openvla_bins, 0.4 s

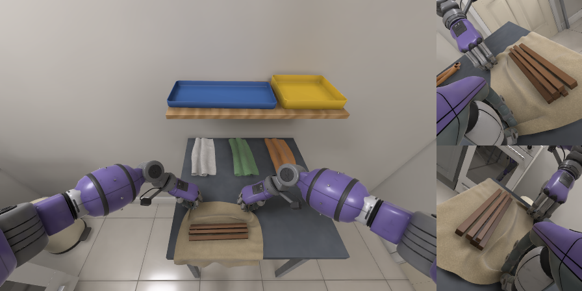R 120 238 638, 0 71 71, -100 0 0, 0, tips 16 43 121, 21 57 123, 4 59 124, -12 58 122. L -108 231 644, 0 71 70, -100 0 0, 0, tips 16 -43 121, 21 -57 124, 4 -59 124, -13 -58 122. Base. Head 0 45. Camera 631, 0 -71 -70

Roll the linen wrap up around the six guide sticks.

126 128 128 128 128 128 0 128 131 128 127 126 128 128 125 128 128 125 128 130 128 129 128 128 128 0 128 127 128 128 129 128 128 130 128 128 130 128 128 128 128 128 128
